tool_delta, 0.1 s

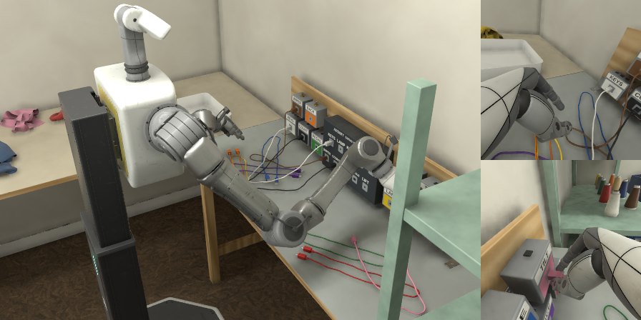R 500 939 1278, 59 78 21, 36 -1 -93, 4, tips 16 36 134, 17 64 135, 7 48 67, -12 47 60. L -43 995 1845, 69 71 13, 19 0 -98, 13, tips 15 -30 134, 16 -71 136, 7 -47 80, -11 -43 71. Base. Camera 1916, -2 52 86, 100 4 0

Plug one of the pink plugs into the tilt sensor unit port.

R498501490500500500505t500496500i500505500m500499503r500499502 L500500500500500500501t500500500i500500500m500500500r500500500
